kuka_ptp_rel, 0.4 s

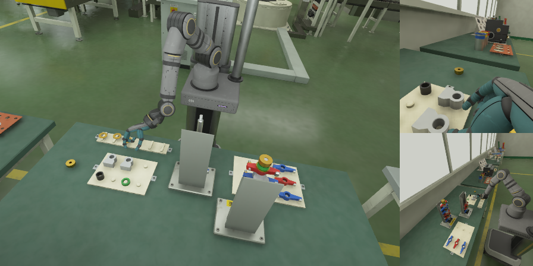R joints 29 45 9 118 41 -42 33, 505 -224 64, 65 -2 -76, 0 -100 2, 21, tips 13 16 104, 13 63 105, 6 37 62. Torso joints 536. Base. Camera 1080 92 721, -75 -6 -66, -17 98 10

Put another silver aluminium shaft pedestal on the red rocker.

PTP_REL {A1 -2.85, A2 6.93, A3 -0.74, A4 -10.83, A5 4.78, A6 2.75, A7 -4.86}
GRIP(26.5)
SET_thumb({thumb_x 0.3, thumb_y -4.0, thumb_z 0.0})
SET_index({index_x 0.0, index_y 4.8, index_z 0.0})
